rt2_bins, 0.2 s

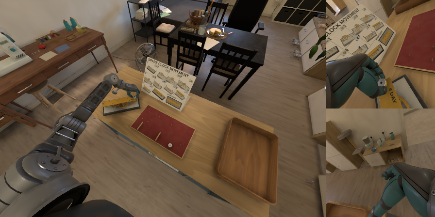R 254 -553 292, 78 25 -57, 9 -95 -29, 96, tips 15 -12 123, 21 106 124, 4 106 125, -13 107 122. L 514 541 92, -1 0 -100, -80 60 0, 18, tips 15 -30 124, 23 -63 125, 5 -63 125, -10 -42 56. Base. Head 36 59. Camera 215 40 787, 42 31 -85, 59 -81 0

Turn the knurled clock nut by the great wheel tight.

0 128 128 128 128 128 128 0 128 128 128 128 128 128 128 128 128 128 128 128 129 128 128 129 127 55 248 127 128 128 128 128 128 128 128 128 127 127 127 128 128 128 128 128
